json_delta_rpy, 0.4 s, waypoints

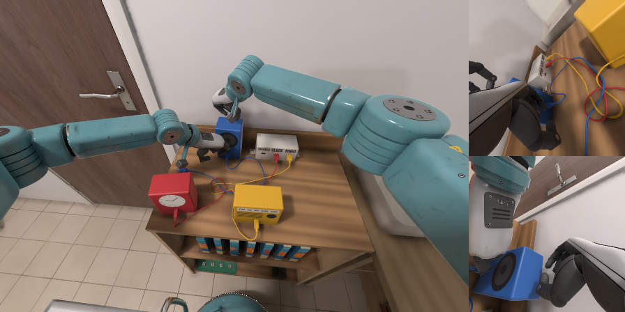R 657 72 168, 31 -21 -93, 55 83 -1, 4, tips 17 33 107, 18 61 108, 6 43 74. L 559 119 62, 17 5 -98, -51 86 -4, 15, tips 17 -25 106, 17 -68 108, 6 -43 74. Base. Head 6 49. Camera 152 8 543, 66 7 -75, 10 -100 0

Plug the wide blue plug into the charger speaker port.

{"right": {"position": {"x": 0.1, "y": -0.1, "z": -0.2}, "grip": 0.04, "thumb": {"thumb_x": 0.1, "thumb_y": 0.1, "thumb_z": 0.0}, "index": {"index_x": 0.0, "index_y": -0.6, "index_z": -0.4}, "middle": {"middle_x": -0.3, "middle_y": 0.3, "middle_z": 0.2}}, "left": {"position": {"x": -8.6, "y": 41.0, "z": -1.8}, "rotation": {"roll": 3.2, "pitch": -3.8, "yaw": 25.6}, "thumb": {"thumb_x": -0.3, "thumb_y": 0.3, "thumb_z": 0.1}, "index": {"index_x": 0.3, "index_y": 0.9, "index_z": -0.2}, "middle": {"middle_x": 0.0, "middle_y": 0.0, "middle_z": 0.1}}, "base": {"forward": -0.1, "left": 0.0, "turn_left": 0.0}, "head": {"pan": -0.1, "tilt": 0.0}}
